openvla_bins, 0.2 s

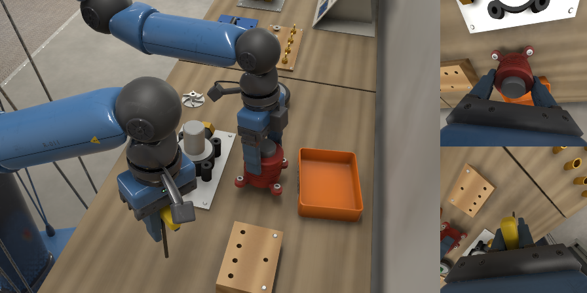R -85 118 671, -1 72 70, -79 42 -45, 22. L 86 16 875, 11 77 63, 55 -57 61, 73. Base. Camera 711, 2 -72 -70

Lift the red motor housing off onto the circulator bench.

128 128 128 128 128 128 0 129 141 140 128 128 128 172 128 128 128
